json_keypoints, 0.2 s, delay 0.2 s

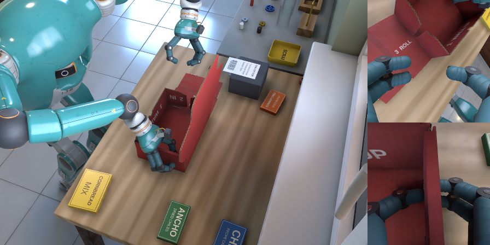R 644 -120 17, 62 3 -79, 19 -97 11, 4, tips 0 -12 127, 12 10 131, -12 8 130. L 494 170 123, 26 -64 -73, -54 -72 44, 44, tips 0 31 129, 12 -30 130, -12 -30 130. Base. Camera 1011 -631 1000, -34 53 -78, 84 54 0
{"right": {"points": [569.6, -124.1, 111.5, 641.5, -108.5, 15.9, 646.2, -132.3, 18.7], "thumb": [0.0, -12.4, 127.5], "index": [11.5, 9.7, 130.9], "middle": [-11.5, 8.4, 130.4]}, "left": {"points": [463.2, 246.7, 209.9, 476.5, 147.4, 136.5, 511.2, 193.3, 108.6], "thumb": [0.0, 31.1, 129.3], "index": [11.5, -29.7, 130.4], "middle": [-11.5, -30.3, 130.1]}, "base": [0.0, 0.0, 0.000]}

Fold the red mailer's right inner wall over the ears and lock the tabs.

{"right": {"points": [571.2, -125.7, 93.4, 646.2, -111.4, 0.2, 650.1, -130.9, 2.6], "thumb": [0.0, 3.3, 117.2], "index": [11.5, -8.2, 120.4], "middle": [-11.5, -8.6, 120.1]}, "left": {"points": [481.7, 251.5, 198.4, 492.5, 183.0, 95.4, 497.6, 243.5, 75.6], "thumb": [0.0, 31.5, 129.1], "index": [11.5, -29.8, 130.3], "middle": [-11.5, -29.7, 130.0]}}
